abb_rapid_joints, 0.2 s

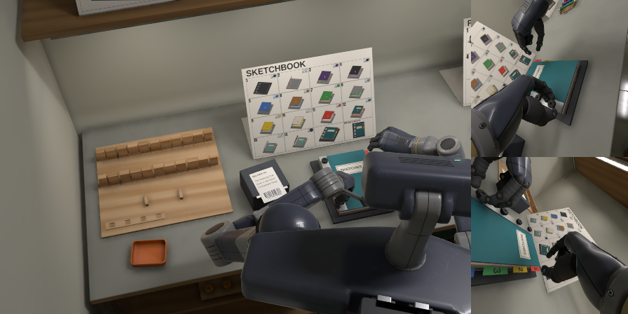R joints 2 49 -19 42 78 -61 -98, 659 27 97, 38 41 -83, 4 89 45, 9, tips 15 30 124, 15 64 126, 6 44 74, -10 40 66, -21 39 60. L joints 53 43 -91 105 24 -68 32, 477 108 63, 0 0 -100, -95 31 0, 20, tips 14 -29 124, 23 -64 125, 6 -65 125, -10 -43 56, -22 -41 51. Torso joints 602. Base. Camera -494 141 1422, 61 18 -77, 23 -97 -4
T_ROB_R: MoveAbsJ [1.7,48.7,-18.9,41.7,78.4,-60.6,-98.5], vmax, fine, tool0;
T_ROB_R: g_MoveTo 9.1;
T_ROB_R: Set_thumb [14.9,29.6,124.2];
T_ROB_R: Set_index [15.2,63.6,125.5];
T_ROB_R: Set_middle [6.4,43.8,74.1];
T_ROB_R: Set_ring [-9.6,40.0,66.2];
T_ROB_R: Set_little [-21.3,39.3,59.6];
T_ROB_L: MoveAbsJ [52.9,42.6,-91.0,105.4,24.3,-68.4,32.3], vmax, fine, tool0;
T_ROB_L: g_MoveTo 20.2;
T_ROB_L: Set_thumb [14.0,-29.2,124.0];
T_ROB_L: Set_index [23.3,-63.6,124.7];
T_ROB_L: Set_middle [6.1,-65.2,124.8];
T_ROB_L: Set_ring [-10.4,-42.5,56.1];
T_ROB_L: Set_little [-21.9,-41.4,50.7];
Set_torso [602.1];
Set_base [0.0,0.0,0.0];

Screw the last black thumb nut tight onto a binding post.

T_ROB_R: MoveAbsJ [1.7,48.7,-18.9,41.6,78.4,-60.6,-98.6], vmax, fine, tool0;
T_ROB_R: Set_thumb [14.9,29.9,124.2];
T_ROB_R: Set_index [15.5,63.7,125.7];
T_ROB_R: Set_middle [6.4,43.7,74.1];
T_ROB_R: Set_ring [-9.6,40.0,65.8];
T_ROB_R: Set_little [-21.1,39.3,59.7];
T_ROB_L: MoveAbsJ [40.7,35.5,-83.7,104.3,4.7,-86.2,57.7], vmax, fine, tool0;
T_ROB_L: g_MoveTo 19.8;
T_ROB_L: Set_thumb [14.1,-29.1,124.0];
T_ROB_L: Set_index [24.0,-63.1,124.5];
T_ROB_L: Set_middle [6.1,-64.9,124.7];
T_ROB_L: Set_ring [-10.6,-42.8,55.8];
T_ROB_L: Set_little [-21.4,-41.4,50.7];
Set_base [0.1,0.0,0.0];
